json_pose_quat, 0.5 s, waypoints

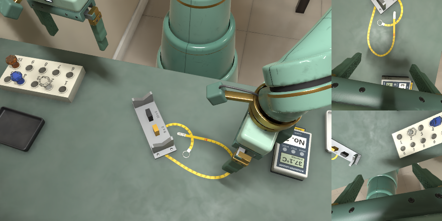R 387 -139 171, 0 0 -100, 0 -100 0, 110. L 454 232 96, -1 -16 -99, -100 10 -1, 110. Camera 688 206 586, -43 -23 -87, -38 92 -6
{"right": {"position": [0.387, -0.139, 0.171], "rotation": [0.000, 1.000, 0.000, -0.001], "gripper": 0.110}, "left": {"position": [0.454, 0.232, 0.096], "rotation": [0.058, 0.670, -0.738, 0.059], "gripper": 0.110}}

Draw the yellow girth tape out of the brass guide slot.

{"left": {"position": [0.454, 0.232, 0.104], "rotation": [0.060, 0.670, -0.738, 0.058]}}
